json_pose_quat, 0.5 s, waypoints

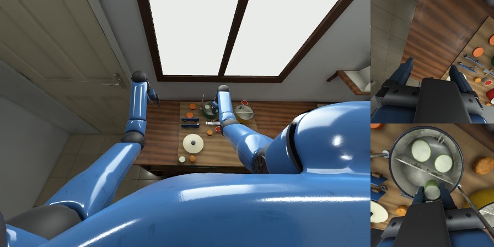R 592 -402 77, 0 0 -100, 36 -93 0, 39. L 634 74 246, 0 0 -100, 0 -100 0, 94. Base. Camera 94 -17 893, 48 -13 -87, -25 -97 0
{"right": {"position": [0.592, -0.402, 0.077], "rotation": [0.002, -0.983, -0.181, 0.000], "gripper": 0.039}, "left": {"position": [0.634, 0.074, 0.246], "rotation": [0.000, -1.000, 0.000, 0.000], "gripper": 0.094}, "base": [0.000, 0.000, 0.000]}

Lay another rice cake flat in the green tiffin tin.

{"right": {"position": [0.592, -0.403, 0.047], "gripper": 0.044}}
